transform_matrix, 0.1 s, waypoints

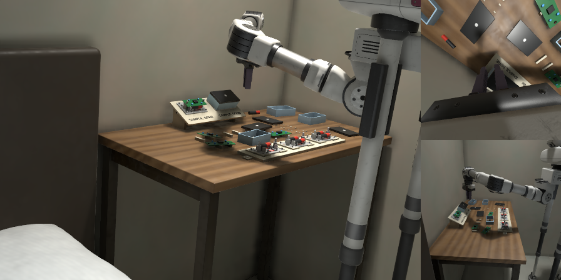R 794 -168 139, 3 -4 -100, -81 58 -5, 17. Base. Camera -515 1357 480, 67 -70 -27, -70 -71 9
matrix: -0.583 -0.812 0.026 0.794 -0.812 0.582 -0.043 -0.168 0.020 -0.046 -0.999 0.139; gripper: 0.017
base: 0.000 0.000 0.000

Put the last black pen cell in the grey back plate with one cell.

matrix: -0.221 -0.974 0.049 0.838 -0.975 0.220 -0.020 -0.161 0.009 -0.052 -0.999 0.147
